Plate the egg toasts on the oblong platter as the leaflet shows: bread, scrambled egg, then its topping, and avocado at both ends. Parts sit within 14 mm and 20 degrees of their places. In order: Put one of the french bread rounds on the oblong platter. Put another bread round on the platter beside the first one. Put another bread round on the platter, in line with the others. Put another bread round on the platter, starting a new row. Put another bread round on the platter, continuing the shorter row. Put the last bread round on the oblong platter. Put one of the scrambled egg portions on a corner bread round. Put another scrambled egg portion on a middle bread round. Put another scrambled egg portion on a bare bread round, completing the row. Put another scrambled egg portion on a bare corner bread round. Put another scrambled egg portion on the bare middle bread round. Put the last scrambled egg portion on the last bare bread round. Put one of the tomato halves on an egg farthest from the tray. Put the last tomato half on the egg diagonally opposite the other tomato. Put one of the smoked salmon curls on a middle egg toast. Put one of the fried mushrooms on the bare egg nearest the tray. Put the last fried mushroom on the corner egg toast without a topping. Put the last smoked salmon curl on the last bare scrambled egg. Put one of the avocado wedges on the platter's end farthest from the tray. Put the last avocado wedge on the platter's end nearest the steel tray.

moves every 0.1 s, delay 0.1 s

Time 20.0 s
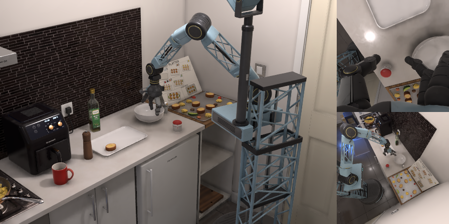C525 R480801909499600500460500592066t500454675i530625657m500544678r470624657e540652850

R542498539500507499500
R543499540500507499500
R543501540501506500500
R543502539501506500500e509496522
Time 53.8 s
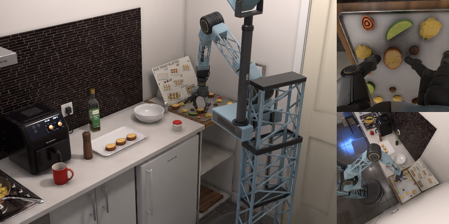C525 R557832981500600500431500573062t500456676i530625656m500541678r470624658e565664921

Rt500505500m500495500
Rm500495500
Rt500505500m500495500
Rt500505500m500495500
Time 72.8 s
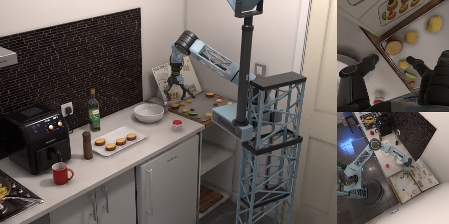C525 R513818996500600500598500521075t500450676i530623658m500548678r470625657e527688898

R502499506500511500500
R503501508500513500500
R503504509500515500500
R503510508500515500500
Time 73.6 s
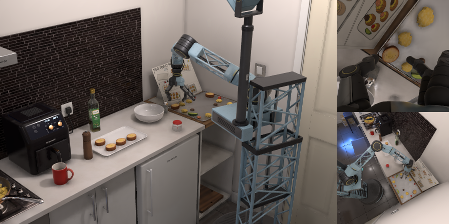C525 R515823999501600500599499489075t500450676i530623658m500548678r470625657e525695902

R500504500
hold
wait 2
R500501500
R501503501
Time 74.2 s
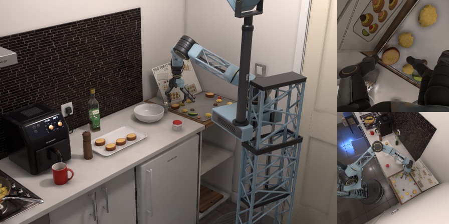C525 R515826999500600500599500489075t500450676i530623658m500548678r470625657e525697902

R501505501
R501505501
R500505500e498505500
R500505500e498505500
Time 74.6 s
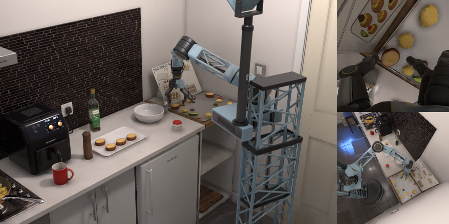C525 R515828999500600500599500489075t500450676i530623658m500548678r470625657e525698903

R500505500e498504500
R500504500
R500504500
R500504500
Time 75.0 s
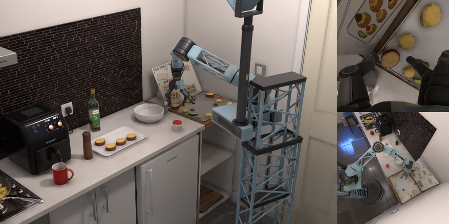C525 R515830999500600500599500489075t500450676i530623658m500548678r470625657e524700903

R501502500
R503501499
R504500499
R504500499
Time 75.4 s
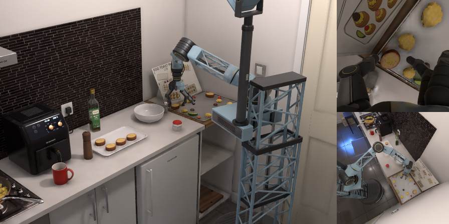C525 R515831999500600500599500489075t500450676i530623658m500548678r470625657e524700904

R505500499
R505500499
R505500499
R505500499
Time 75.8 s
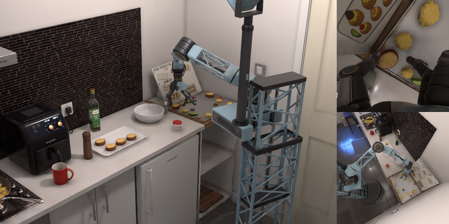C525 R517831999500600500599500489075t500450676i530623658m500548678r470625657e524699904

R505500498
R505499498
R505499499
R505500499
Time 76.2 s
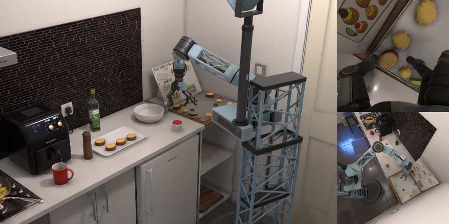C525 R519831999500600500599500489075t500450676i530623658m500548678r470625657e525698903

R505500499
R504500499
R505500499
R505500499
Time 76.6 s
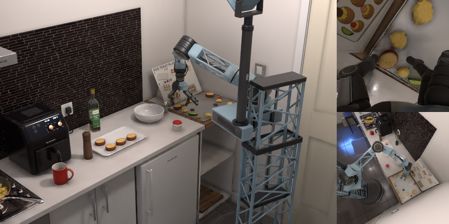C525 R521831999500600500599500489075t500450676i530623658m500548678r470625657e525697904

R505500499
R505500498
R505500498
R505499499
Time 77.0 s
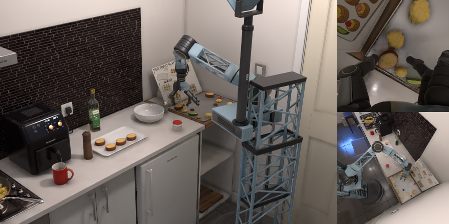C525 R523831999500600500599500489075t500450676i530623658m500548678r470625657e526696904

R504499499
R504500499
hold
hold
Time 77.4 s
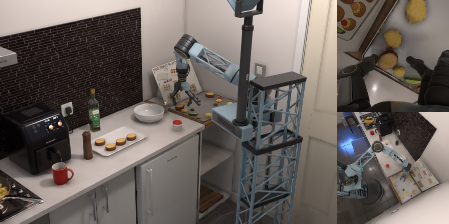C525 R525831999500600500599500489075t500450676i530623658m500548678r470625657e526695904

hold
R500493500500501500500t500501500m500499500
R500487500500502500500t500503500i500499500m500495499r500497503
R498485499500505500500t500501500i500501499m500499500r500500501
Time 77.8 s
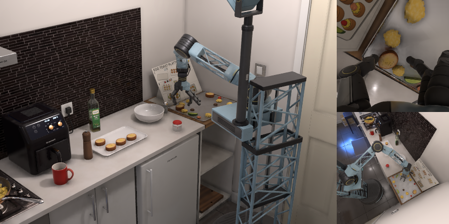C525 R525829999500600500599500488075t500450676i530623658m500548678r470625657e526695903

R496488498500509500500t500502500m500498500e496499492
R494493497500512500500i500503497e494502491
R493496496500514500500i500505496e494504492
R494499497500514500500e495505494
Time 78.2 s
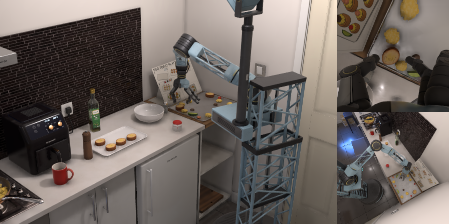C525 R523825998500600500597500474071t500452676i530621660m500546678r470624658e525693900

R495501498500512500500e495506496
R496502499500509501500i500501499e496505497
R497503499500506501500e497504499
R499502499500503500500
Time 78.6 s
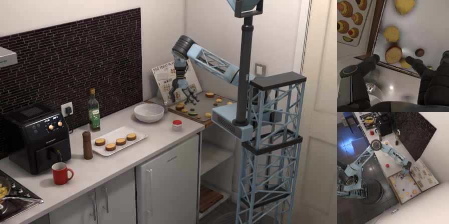C525 R521825997500600500591500459070t500452676i530625657m500545678r470624658e523695898

hold
hold
hold
R500501500
R501502499
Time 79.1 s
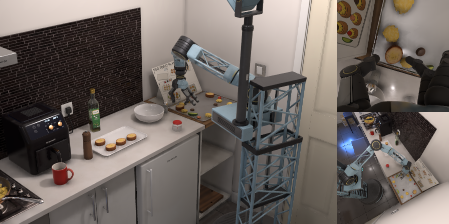C525 R521826997500600500591500458070t500452676i530625657m500545678r470624658e523696898

R501504499
R501504499
R501505500
R501505500
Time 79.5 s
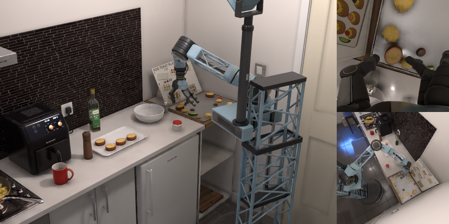C525 R521827997500600500591500458070t500452676i530625657m500545678r470624658e523696898

R500505500
R500504500
R500504500
R501505500
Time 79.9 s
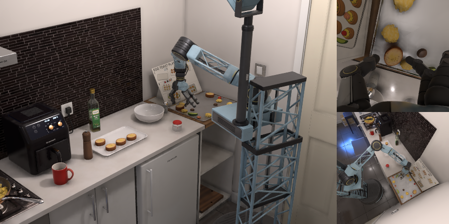C525 R521829997500600500591500458070t500452676i530625657m500545678r470624658e522698899

R500505500
R500505500
R500504500
R500504500
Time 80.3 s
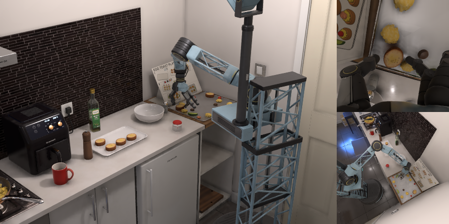C525 R521831997500600500591500458070t500452676i530625657m500545678r470624658e522699899

R500503500
hold
hold
hold
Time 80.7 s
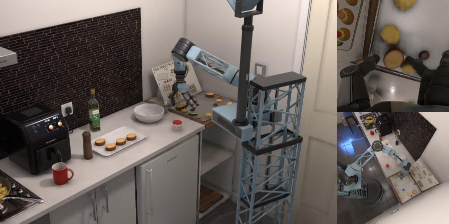C525 R521833997500600500591500458070t500452676i530625657m500545678r470624658e522699900

Rt500503500m500496500
Rt500505500m500495500
Rm500495500
Rt500505500m500495500
Rt500505500m500495500
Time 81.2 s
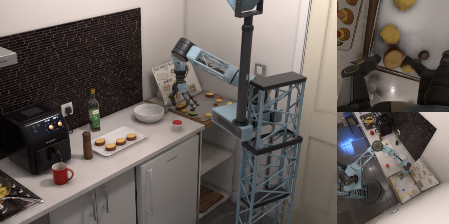C525 R521833997500600500591500458062t500456676i530625657m500541678r470624658e522699900

Rt500505500m500495500
Rt500505500m500494500
Rt500505500m500494500
Rt500501500m500499500
Rt500503499i500497502m500495498r500499501
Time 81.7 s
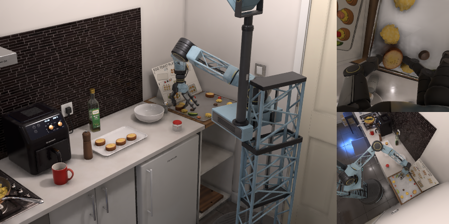C525 R521833997500600500591500458051t500461676i530625657m500536679r470624658e522699900

Ri500494505r500496503
Rt500504499i500493506m500494498r500495504
Ri500493505m500495499r500495504
Ri500492506r500494505
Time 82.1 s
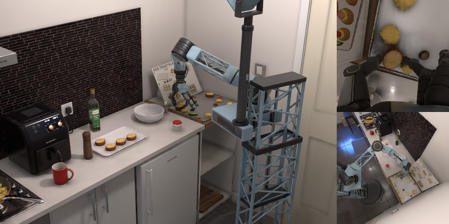C525 R521833997500600500591500458050t500461676i530619662m500534678r470620661e522699900

Rr500493505
R500497499
R500492499
R500485497i500498501m500496500r500498501
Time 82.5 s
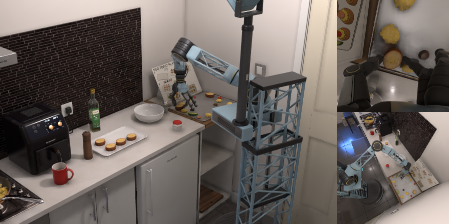C525 R521832996500600500591500458049t500462676i530612667m500534678r470612667e522699899

R500480495
R500475491
R501471487500499500500
R501467482500497500500e502475478
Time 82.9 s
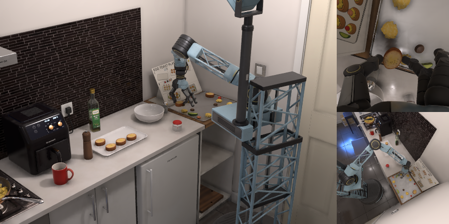C525 R521823994500600501591500458049t500462676i530610668m500534678r470611667e523693896

R500466477499495500500
R499466474499493499500
R500466473500492499500
R500467471500490499500
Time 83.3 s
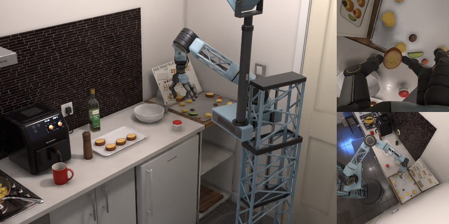C525 R521809984500600500594500465048t500462675i530610668m500534678r470611667e525681886

R500468469499489500500
R501469469499487500500e512471471
R501470469499486499500e513472470
R500471467499484499500e516471471
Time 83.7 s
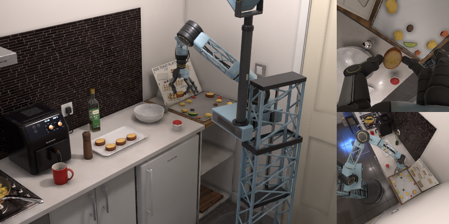C525 R521796971499600501598501482048t500462675i530610668m500533678r470611667e530668874

R500471467500482499500
R502472467500481499500
R501472466499481499500
R501473466499481499500
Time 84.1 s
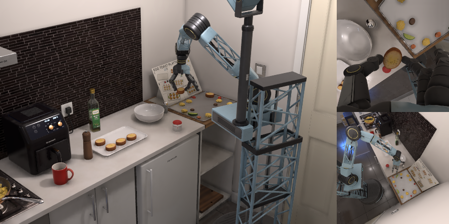C525 R521784957500600501600500508048t500462675i530610668m500533678r470611667e538655862

R501474466499481499500
R500474465499481499500
R499475464499481500500
R498476464500481500500
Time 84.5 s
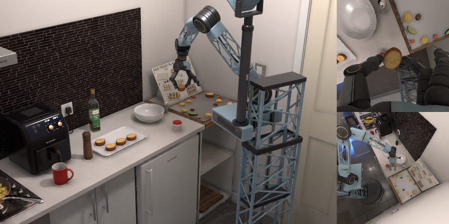C525 R521773943500600500594500535048t500462675i530610668m500533678r470611667e550643851

R497478463500481499500e531480477
R495479462499481499500e530482479
R492480461499481499500e531483482
R491482462499481499500e531484485
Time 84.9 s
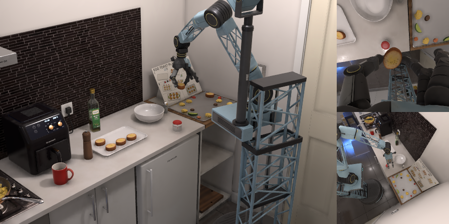C525 R520764927500600501580500560048t500462675i530610668m500533678r470611667e564633842

R489484461499481500500e528487488
R484487462499481500500e524490490
R481489462500481500500e518492492
R478492464500481499500e512496493
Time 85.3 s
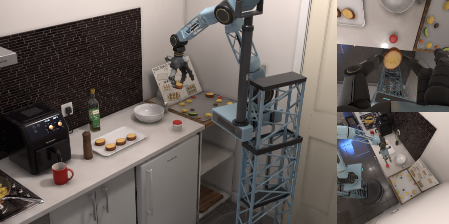C525 R514757911500600500561500579048t500462675i530610668m500533678r470611667e577627836

R475495465499481500500e504499493
R471499467499481500500e497502493
R469501469499481500500
R467505472500481500500
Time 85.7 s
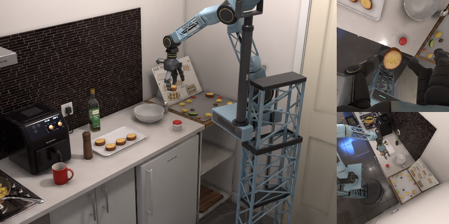C525 R503756897500600501537499593047t500462675i530610668m500533678r470611667e579626833

R465508476500481500500
R464511480500481500500
R463513483499482500500
R463516486499482501500
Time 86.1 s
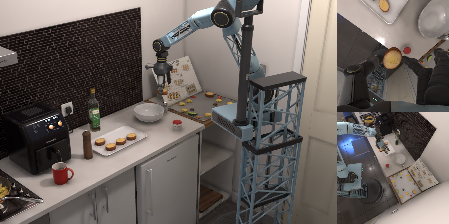C525 R489759887501600501509499600047t500462675i530610668m500533678r470611667e571630830

R463518489500481501500e470518498
R463520491500481501500e469519499
R462522493500481501500e469520502
R463523496500481501500e470521506
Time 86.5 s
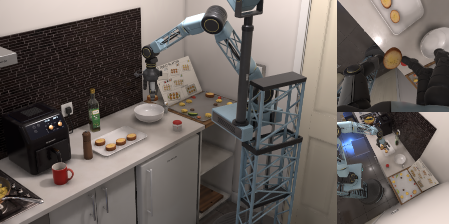C525 R473767882501600500482500598047t500462675i530610668m500533678r470611667e558638829

R464524498500481501500e470522507
R465524498500481501500e471522508
R465525499500481501500e472523509
R466526500500481501500e472524510
